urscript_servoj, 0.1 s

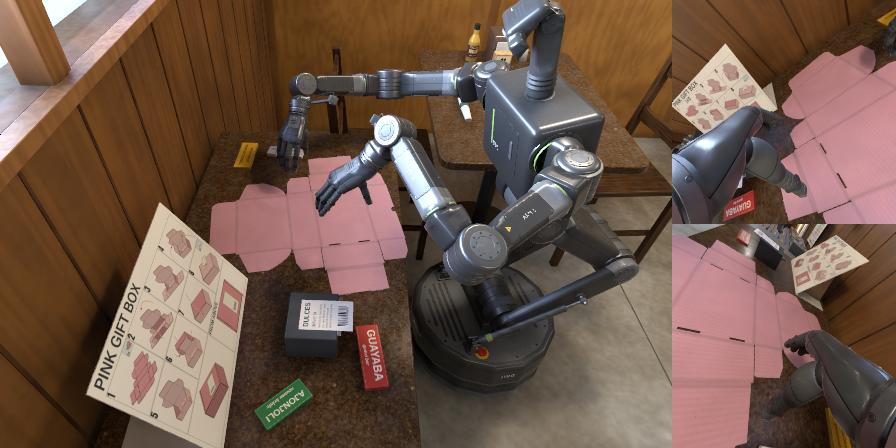R joints 79 39 -53 64 98 -74 -49, 636 -227 64, 0 11 -99, 42 90 10, 96, tips 15 -12 123, 21 106 124, 4 106 125, -13 107 122, -28 104 102. L joints 94 33 -66 108 56 -98 64, 549 109 171, 0 0 -100, -100 0 0, 96, tips 15 12 123, 21 -106 124, 4 -106 125, -13 -107 122, -28 -104 102. Torso joints 171. Base. Camera 690 922 899, -10 -71 -70, -99 15 0
servoj([1.3749, 0.6844, -0.9318, 1.1193, 1.7101, -1.2980, -0.8488]) # right
rq_move(0) # right
set_thumb([0.015, -0.012, 0.123]) # right
set_index([0.021, 0.106, 0.124]) # right
set_middle([0.004, 0.106, 0.125]) # right
set_ring([-0.013, 0.107, 0.122]) # right
set_little([-0.028, 0.104, 0.102]) # right
servoj([1.6398, 0.5839, -1.1489, 1.8868, 0.9693, -1.7044, 1.1253]) # left
rq_move(0) # left
set_thumb([0.015, 0.012, 0.123]) # left
set_index([0.021, -0.106, 0.124]) # left
set_middle([0.004, -0.106, 0.125]) # left
set_ring([-0.013, -0.107, 0.122]) # left
set_little([-0.028, -0.104, 0.102]) # left
set_torso([0.171])
set_base([0.000, 0.000, 0.0000])

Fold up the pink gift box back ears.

servoj([1.4193, 0.6368, -0.9744, 1.0803, 1.7141, -1.3080, -0.9057]) # right
servoj([1.6405, 0.5842, -1.1479, 1.8874, 0.9704, -1.7052, 1.1254]) # left
set_base([0.000, 0.000, 0.0001])
